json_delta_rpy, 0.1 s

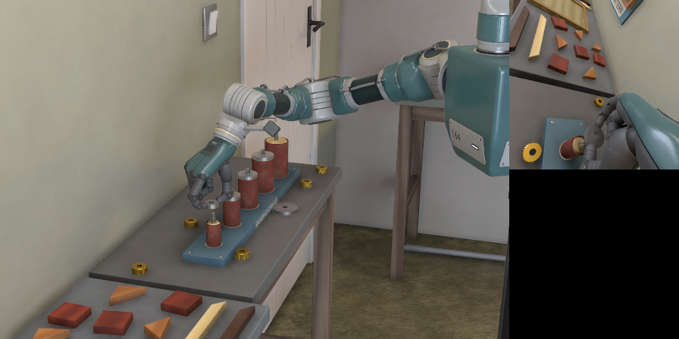R 580 -136 102, 1 0 -100, 88 47 1, 15, tips 18 26 106, 18 67 108, 6 45 63, -10 42 56, -22 42 51. Base. Camera 895 1415 752, -24 -91 -34, -97 25 0

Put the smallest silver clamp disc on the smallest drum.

{"arm": {"position": {"x": -0.2, "y": -0.4, "z": -0.9}, "grip": 0.00}}
